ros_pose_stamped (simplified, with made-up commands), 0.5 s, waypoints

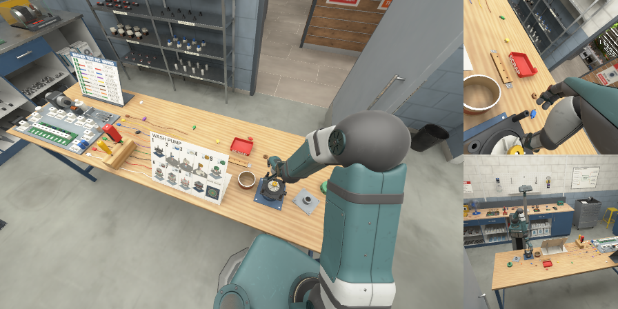R 446 285 160, 6 -4 -100, 76 64 2, 58, tips 15 11 124, 23 83 125, 6 84 125. Base. Head 35 56. Camera -2 214 915, 46 32 -83, 57 -82 0
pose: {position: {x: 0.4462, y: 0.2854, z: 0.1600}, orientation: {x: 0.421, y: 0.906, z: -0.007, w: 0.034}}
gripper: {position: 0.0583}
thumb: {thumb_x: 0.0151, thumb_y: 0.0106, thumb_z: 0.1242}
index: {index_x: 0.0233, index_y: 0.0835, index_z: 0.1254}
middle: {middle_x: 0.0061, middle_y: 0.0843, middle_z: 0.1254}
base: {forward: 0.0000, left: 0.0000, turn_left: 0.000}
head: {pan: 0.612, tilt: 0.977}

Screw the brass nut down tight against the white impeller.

pose: {position: {x: 0.4288, y: 0.2650, z: 0.1611}, orientation: {x: 0.374, y: 0.924, z: -0.025, w: 0.075}}
gripper: {position: 0.0287}
thumb: {thumb_x: 0.0151, thumb_y: 0.0215, thumb_z: 0.1242}
index: {index_x: 0.0233, index_y: 0.0700, index_z: 0.1254}
middle: {middle_x: 0.0061, middle_y: 0.0708, middle_z: 0.1255}
head: {pan: 0.611, tilt: 0.976}
